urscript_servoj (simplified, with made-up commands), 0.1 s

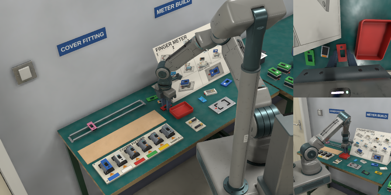R joints -1 54 41 98 -48 46 -52, 532 259 13, 1 0 -100, -89 -45 -1, 27. Torso joints 530. Base. Camera -796 545 1174, 77 -11 -63, -21 -98 -8
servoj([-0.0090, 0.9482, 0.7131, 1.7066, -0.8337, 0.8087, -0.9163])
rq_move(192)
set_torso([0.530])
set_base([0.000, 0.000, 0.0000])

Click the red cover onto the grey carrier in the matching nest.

servoj([-0.0063, 0.9424, 0.7174, 1.7073, -0.8293, 0.8138, -0.9191])
rq_move(255)
set_base([0.000, 0.000, 0.0004])
